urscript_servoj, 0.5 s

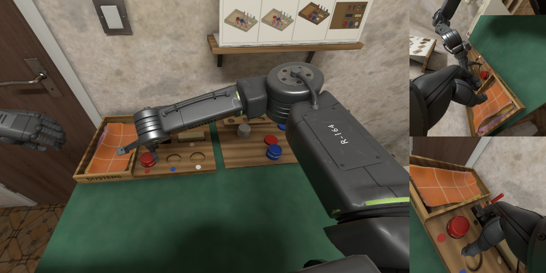R joints 98 11 -104 101 58 -69 85, 502 83 880, 0 0 -100, 96 28 0, 72, tips 13 -3 105, 18 81 106, 3 82 105, -10 82 102, -23 80 90. L joints 94 78 -78 105 123 -77 -72, 455 300 1001, 28 -2 -96, 9 100 1, 19, tips 16 -28 105, 18 -60 105, 3 -60 105, -10 -61 102, -23 -62 92. Torso joints 627. Base. Head -12 46. Camera 132 -15 1298, 68 -14 -72, -20 -98 0
servoj([1.7183, 0.1860, -1.8190, 1.7662, 1.0041, -1.1969, 1.4755]) # right
rq_move(26) # right
set_thumb([0.013, -0.003, 0.105]) # right
set_index([0.018, 0.081, 0.106]) # right
set_middle([0.003, 0.082, 0.105]) # right
set_ring([-0.010, 0.082, 0.102]) # right
set_little([-0.023, 0.080, 0.090]) # right
servoj([1.6403, 1.3557, -1.3655, 1.8333, 2.1526, -1.3419, -1.2610]) # left
rq_move(195) # left
set_thumb([0.016, -0.028, 0.105]) # left
set_index([0.018, -0.060, 0.105]) # left
set_middle([0.003, -0.060, 0.105]) # left
set_ring([-0.010, -0.061, 0.102]) # left
set_little([-0.023, -0.062, 0.092]) # left
set_torso([0.627])
set_base([0.000, 0.000, 0.0000])
set_head([-0.2023, 0.8011])

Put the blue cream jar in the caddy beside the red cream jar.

servoj([1.7612, 0.4184, -1.8619, 1.9696, 0.9848, -1.1374, 1.4230]) # right
rq_move(24) # right
set_thumb([0.013, -0.004, 0.105]) # right
set_middle([0.003, 0.082, 0.106]) # right
set_ring([-0.010, 0.082, 0.103]) # right
set_little([-0.024, 0.082, 0.089]) # right
servoj([1.6432, 1.3547, -1.3639, 1.8337, 2.1526, -1.3446, -1.2572]) # left
rq_move(197) # left
set_index([0.018, -0.060, 0.106]) # left
set_torso([0.625])
